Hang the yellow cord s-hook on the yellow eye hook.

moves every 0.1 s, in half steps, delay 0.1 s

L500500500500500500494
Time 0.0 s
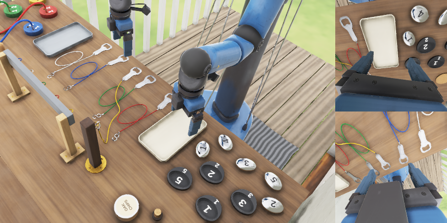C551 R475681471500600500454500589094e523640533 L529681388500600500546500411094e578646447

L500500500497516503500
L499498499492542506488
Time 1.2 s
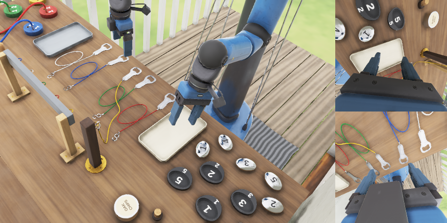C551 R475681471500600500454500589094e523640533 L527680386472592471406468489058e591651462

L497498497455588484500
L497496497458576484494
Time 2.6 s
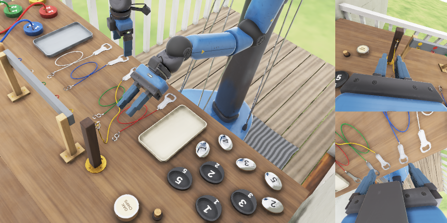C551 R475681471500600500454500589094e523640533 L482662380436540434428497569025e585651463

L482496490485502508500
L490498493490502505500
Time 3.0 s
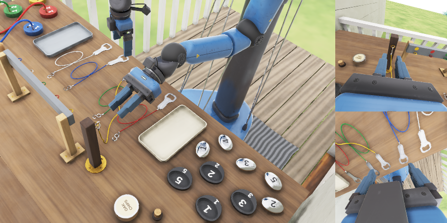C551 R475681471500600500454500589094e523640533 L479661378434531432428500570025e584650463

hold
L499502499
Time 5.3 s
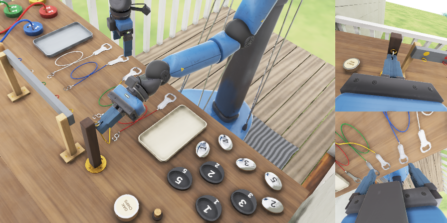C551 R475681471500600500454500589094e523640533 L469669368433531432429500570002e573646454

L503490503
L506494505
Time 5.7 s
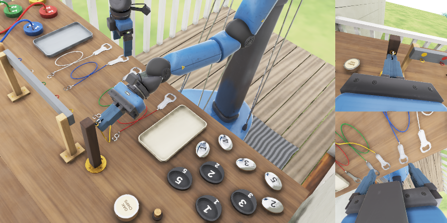C551 R475681471500600500454500589094e523640533 L469667369433531432429500570002e574647455

L508492512
L510494522
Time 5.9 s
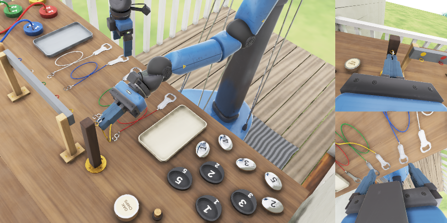C551 R475681471500600500454500589094e523640533 L470666370433531432429500570002e575647456

L506494532
L487498545
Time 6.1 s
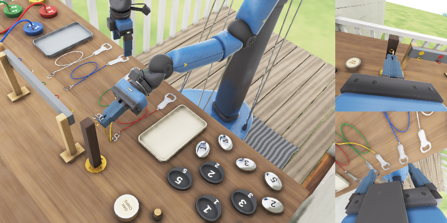C551 R475681471500600500454500589094e523640533 L471666373433531432429500570002e577648458

L463506556500502500500
L441514557
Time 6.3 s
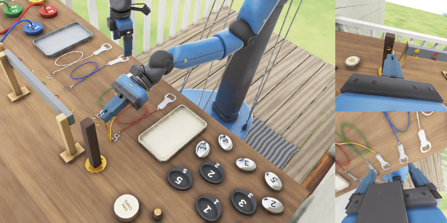C551 R475681471500600500454500589094e523640533 L470666376433531432429500570002e577648459

L429520549500502500500
L434520532
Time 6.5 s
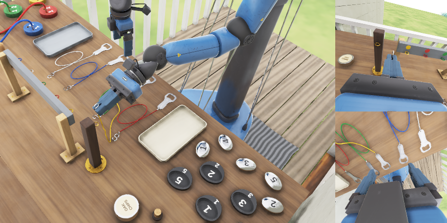C551 R475681471500600500454500589094e523640533 L462668384433531433429500571002e571647460

L447518514
L469512502
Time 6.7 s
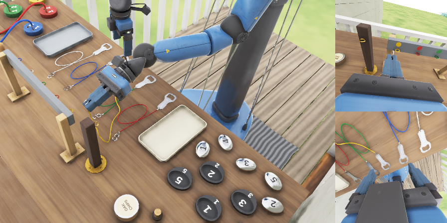C551 R475681471500600500454500589094e523640533 L455670387433531433429500571002e566644459

L487506496
L496502496
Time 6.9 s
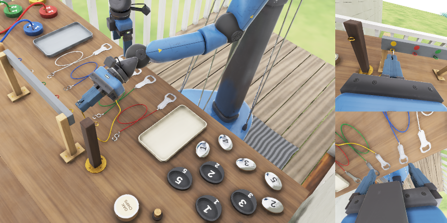C551 R475681471500600500454500589094e523640533 L452671387433531433430500571002e565644458

hold
hold
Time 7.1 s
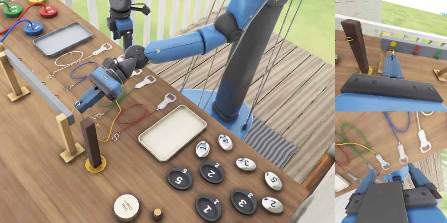C551 R475681471500600500454500589094e523640533 L452671387432531433430500571002e564643458

hold
L494502495
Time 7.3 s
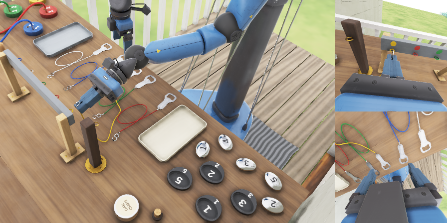C551 R475681471500600500454500589094e523640533 L452671387432531433430500571002e564643458

L491504489
L489506488
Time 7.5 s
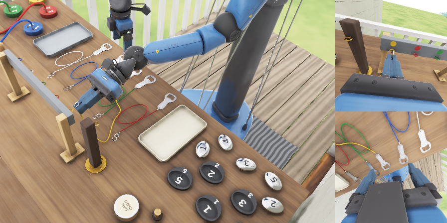C551 R475681471500600500454500589094e523640533 L450672385432531433430500571002e563642457

L490508491
L493506493
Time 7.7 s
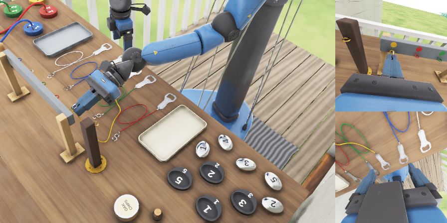C551 R475681471500600500454500589094e523640533 L449673384432531433430500571002e561642456

L494504495
L496504496
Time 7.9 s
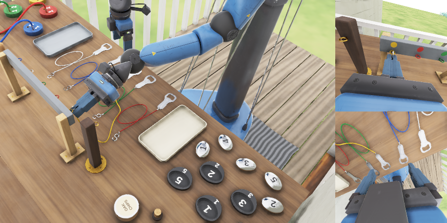C551 R475681471500600500454500589094e523640533 L448673384432531433430500571002e560641455

L496506496
L497508497
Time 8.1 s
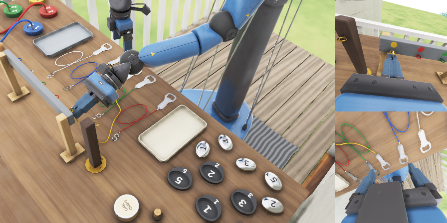C551 R475681471500600500454500589094e523640533 L448674383432531433430500571002e559640455

L499506499
L500504500
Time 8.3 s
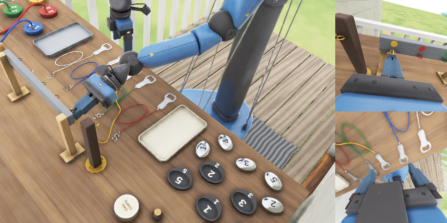C551 R475681471500600500454500589094e523640533 L448675383432531433430500571002e559640455

hold
hold
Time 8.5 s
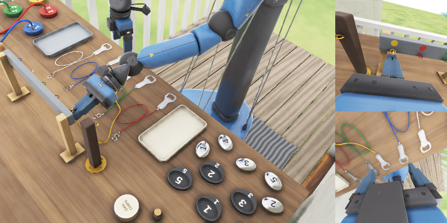C551 R475681471500600500454500589094e523640533 L448675383432531433430500571002e559640455

L500500500500500500518
hold
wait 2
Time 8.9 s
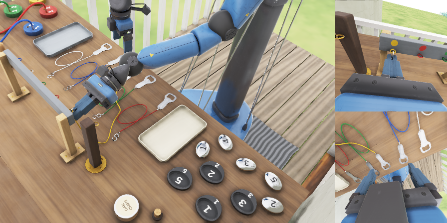C551 R475681471500600500454500589094e523640533 L448675383432531433430500571003e559640454

hold
hold
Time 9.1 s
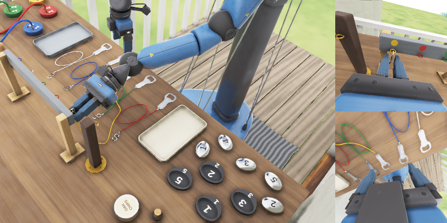C551 R475681471500600500454500589094e523640533 L448675383432531433430500571020e559640454

L503498503500500500506
L510494509
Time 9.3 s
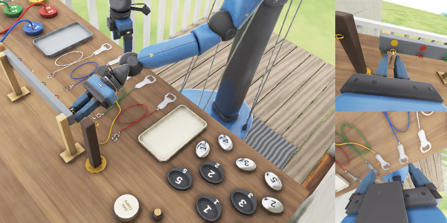C551 R475681471500600500454500589094e523640533 L448675383432531433430500571026e559640455

L519490520500500500509
L534484534
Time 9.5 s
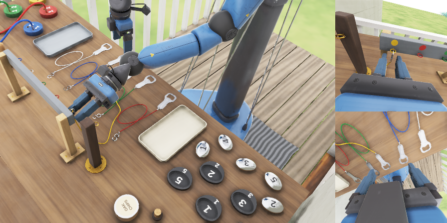C551 R475681471500600500454500589094e523640533 L449675384432531433430500571033e562642456

L545480543500500500510
L549478547
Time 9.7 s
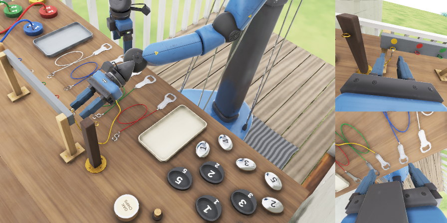C551 R475681471500600500454500589094e523640533 L453673388432531433430500571042e568645460

L545478546500500500504
L534482536
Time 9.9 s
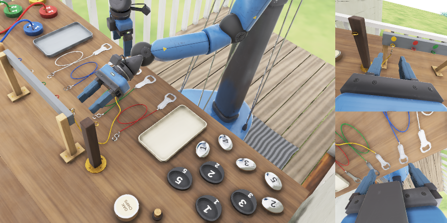C551 R475681471500600500454500589094e523640533 L459670394432531433430500571050e574648463

L524488521
L512494511
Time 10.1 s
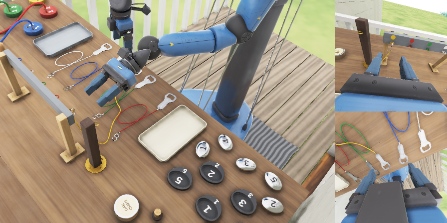C551 R475681471500600500454500589094e523640533 L462669397432531433430500571049e577649465

hold
hold
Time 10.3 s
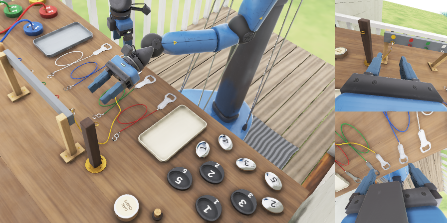C551 R475681471500600500454500589094e523640533 L463668398432531433430500571049e578649465

hold
hold
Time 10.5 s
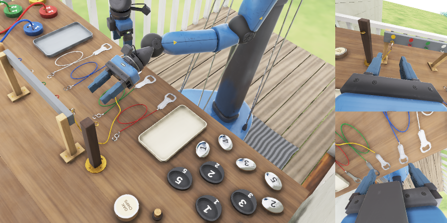C551 R475681471500600500454500589094e523640533 L463668398432531433430500571049e578649465

hold
L500500500
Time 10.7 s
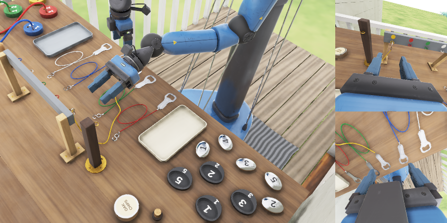C551 R475681471500600500454500589094e523640533 L463668398432531433430500571049e578649465

hold
hold
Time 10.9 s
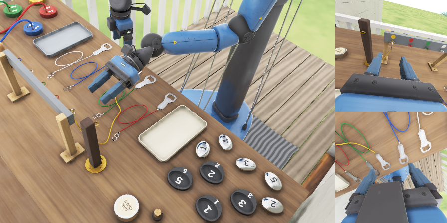C551 R475681471500600500454500589094e523640533 L463668398432531433430500571049e578649465

hold
hold
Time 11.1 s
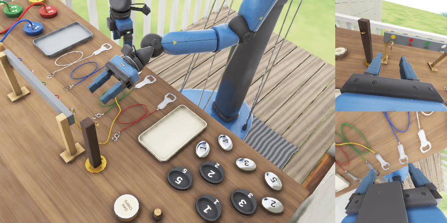C551 R475681471500600500454500589094e523640533 L463668398432531433430500571049e578649465

done
